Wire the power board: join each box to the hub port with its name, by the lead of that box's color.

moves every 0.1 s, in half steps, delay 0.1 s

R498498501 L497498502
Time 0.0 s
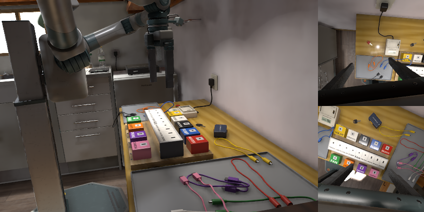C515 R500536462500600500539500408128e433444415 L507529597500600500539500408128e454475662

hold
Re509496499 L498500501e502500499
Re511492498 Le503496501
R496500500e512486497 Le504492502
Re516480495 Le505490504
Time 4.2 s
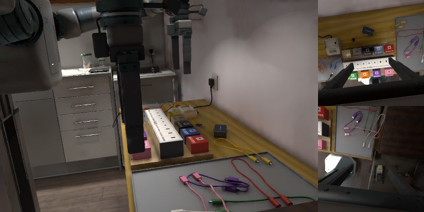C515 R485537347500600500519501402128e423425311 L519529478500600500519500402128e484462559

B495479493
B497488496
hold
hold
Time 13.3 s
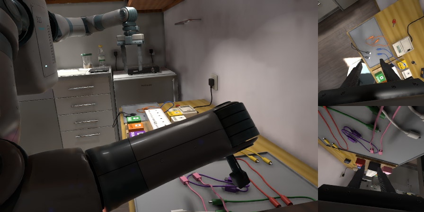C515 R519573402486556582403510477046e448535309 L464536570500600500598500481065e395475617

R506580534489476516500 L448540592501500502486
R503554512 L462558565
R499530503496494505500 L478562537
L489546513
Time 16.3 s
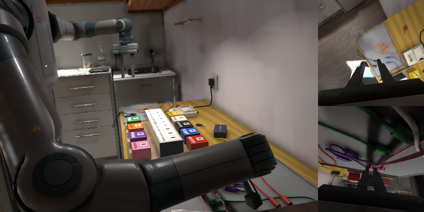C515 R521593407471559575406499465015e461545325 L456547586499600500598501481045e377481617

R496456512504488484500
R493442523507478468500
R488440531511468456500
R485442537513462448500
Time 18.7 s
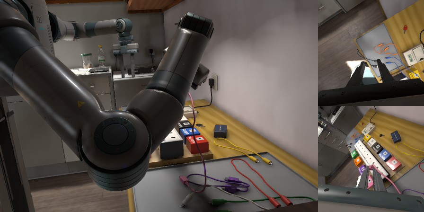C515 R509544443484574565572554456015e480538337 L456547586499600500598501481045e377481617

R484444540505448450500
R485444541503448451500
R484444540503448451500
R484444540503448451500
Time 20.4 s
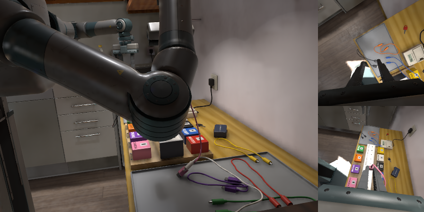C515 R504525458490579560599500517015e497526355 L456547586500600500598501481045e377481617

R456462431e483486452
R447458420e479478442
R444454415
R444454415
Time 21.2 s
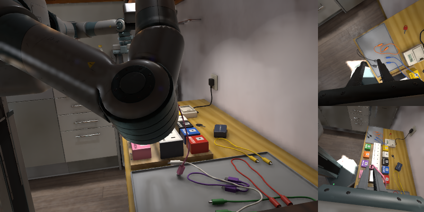C515 R490513436490579560599499517015e490518335 L456547586499600500598501481045e377480617

R468476454
hold
hold
hold
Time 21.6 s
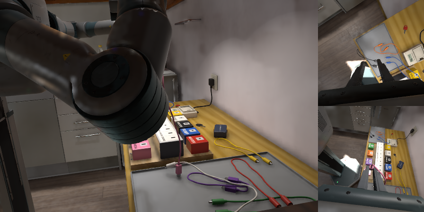C515 R484508427490579560599500517015e486514327 L456547585500600500598500481045e377480617

hold
R497498495
R490498483
R480498467
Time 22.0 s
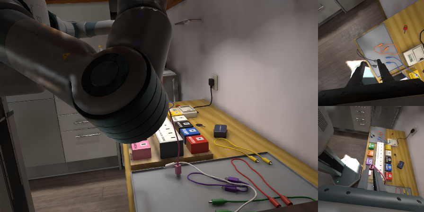C515 R484508427490579560599500517015e486514327 L456547586499600500598501481045e377480617

R473498455
R469498449
R466498448e453496453
R466496448
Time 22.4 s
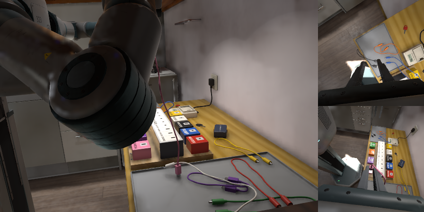C515 R481508422490579560599500517015e480513321 L456547586499600500598501481045e377480617

R466498448
R469496449498500501500
R469498449
R471498455
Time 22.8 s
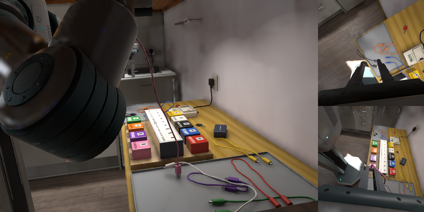C515 R476508413490579560599500517015e472512312 L456547586499600500598501481045e377480617

R479498468
R487498482
hold
hold
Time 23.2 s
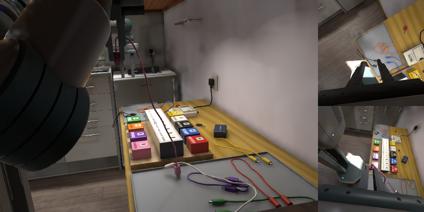C515 R473508408490580560599500517015e465510306 L456547585500600500598500481045e377480617

hold
hold
hold
hold
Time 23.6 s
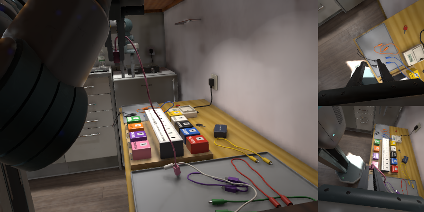C515 R472508407489580559599500517015e464510306 L456547586499600500598501481045e378480617

R505490481
R511482461
R517474443
R519472438
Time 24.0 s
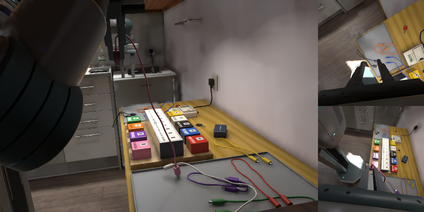C515 R473507405490580559599500517015e463510305 L456547586499600500598501481045e377480617

R519472438e468488477
R517474443
R511482461
hold
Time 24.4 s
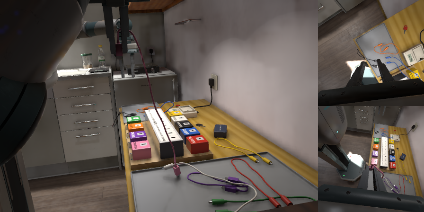C515 R477502396489580560599500517015e457507300 L456547585500600500598500481045e377480617

hold
hold
hold
hold
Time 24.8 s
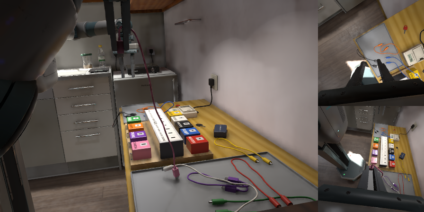C515 R478501393490580559599500517015e456506300 L456547585499600500598501481045e377480617

hold
hold
hold
hold
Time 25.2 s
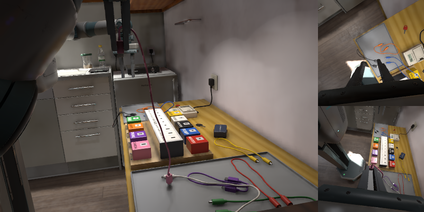C515 R478501393490580559599500517015e456506300 L456547585499600500598501481045e378480617

hold
hold
hold
hold
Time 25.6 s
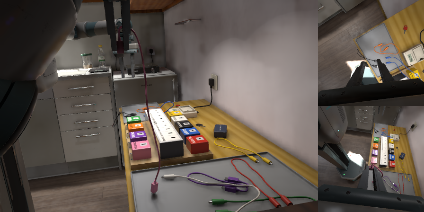C515 R478501393490580559599500517015e456506300 L456547585499600500598501481045e378480617

hold
hold
R506516518
R515536540
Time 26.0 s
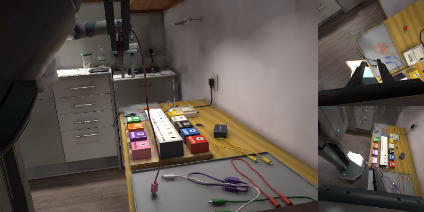C515 R478501393490580559599500517015e456506300 L456547585499600500598501481045e378480617

R524558567
R531574586
R534582596
R535586601
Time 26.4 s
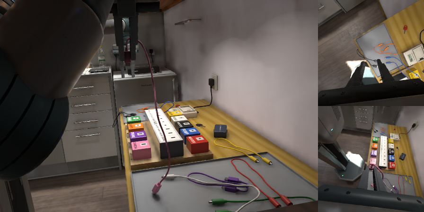C515 R481509402489580559599501517015e462512305 L456547585499600500598501481045e378480617

R536586602e558580584
R536586602e552580588
R537588601e545582592
R537588601
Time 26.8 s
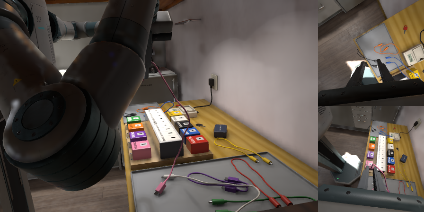C515 R487523418489580559598501517015e471524318 L456547586499600500598501481045e377480617

R537588601
R537588601
R537588601
R537588601
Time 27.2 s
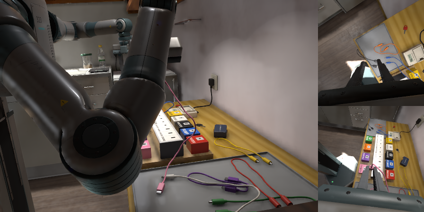C515 R493537435489580559598501517015e477536332 L456547586499600500598501481045e377480617

R537588601
R538590598
R536594591e494558580
R530598578
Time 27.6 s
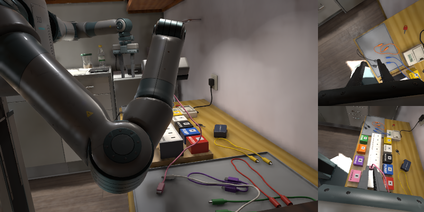C515 R500553453489580559598501518015e480548350 L456547586499600500598501481045e377480617

R519594551
R510584524
R503558505
hold
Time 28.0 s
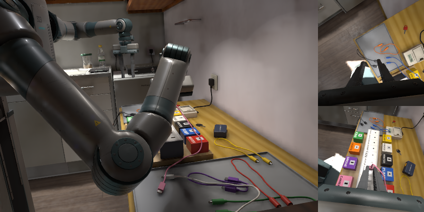C515 R503567462489580559598501517015e477553355 L456547586499600500598501481045e377480617

hold
R499502498
hold
hold
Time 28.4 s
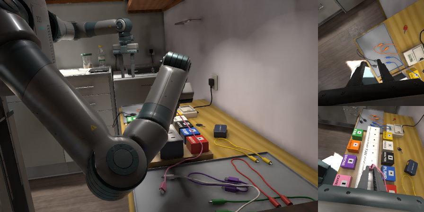C515 R503571462490580559599500517015e475555354 L456547586500600500598501481045e377480617

hold
hold
R499504498502500499500
R501510497
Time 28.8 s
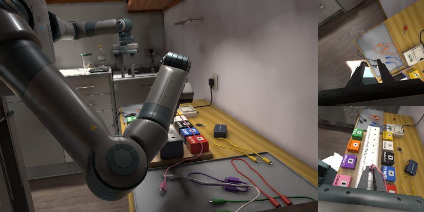C515 R503571462490580559599500517015e475555354 L456547586499600500598501481045e377480617

R500514496503500501500
R500516496
R498514497
R499514498
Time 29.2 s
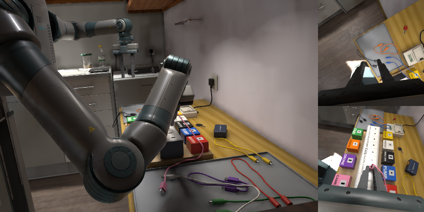C515 R503573462489579560599500517015e474556354 L456547586499600500598501481045e377480617

R499512498
hold
hold
hold
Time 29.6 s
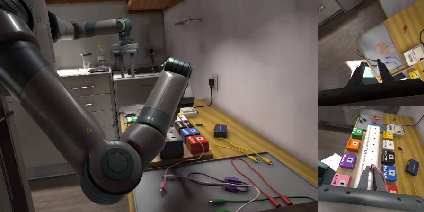C515 R503574462489578561599500517015e473556353 L456547586500600500598500481045e377480617

L499498498
hold
R496508498
R497512499
